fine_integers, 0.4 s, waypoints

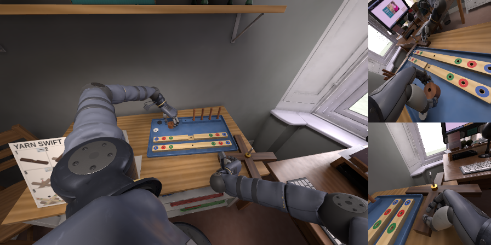R 522 147 34, 55 58 -60, 74 -68 1, 1, tips 19 34 124, 17 56 124, 6 44 73, -10 41 65, -21 39 58. L 439 527 79, 0 0 -100, -36 93 0, 35, tips 15 -22 124, 24 -72 126, 6 -71 125, -10 -43 56, -22 -41 51. Base. Head 46 44. Camera 104 59 638, 50 52 -69, 72 -69 0
52175,14661,3373,-23177,-10283,-11690,95,1853,3400,12356,1703,5624,12395,647,4365,7297,-965,4075,6509,-2134,3907,5825,43916,52728,7905,-5776,30859,-27,3451,1517,-2226,12407,2355,-7205,12554,555,-7149,12519,-1048,-4292,5569,-2197,-4142,5076,0,0,0,8027,7633

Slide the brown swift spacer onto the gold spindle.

52013,14685,2205,-23294,-10300,-11365,558,1532,3217,12422,1502,6131,12546,647,4366,7264,-967,4078,6527,-2083,3906,5797,47206,44785,11092,-6132,30845,-102,1959,1689,-4587,11778,2177,-5871,12250,626,-5972,12175,-1072,-4326,5547,-2154,-4138,5073,-1,2,-1,8023,7635
